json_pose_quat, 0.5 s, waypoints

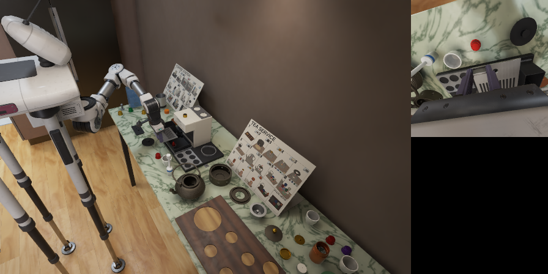R 563 -116 133, 13 1 -99, 1 100 1, 29. Base. Camera 193 -1096 964, 45 64 -62, 84 -54 4
{"arm": {"position": [0.563, -0.116, 0.133], "rotation": [0.064, 0.005, 0.998, 0.003], "gripper": 0.029}, "base": [0.000, 0.000, 0.000]}

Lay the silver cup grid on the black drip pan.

{"arm": {"position": [0.632, -0.131, 0.094], "rotation": [0.067, 0.001, 0.998, 0.005], "gripper": 0.010}}
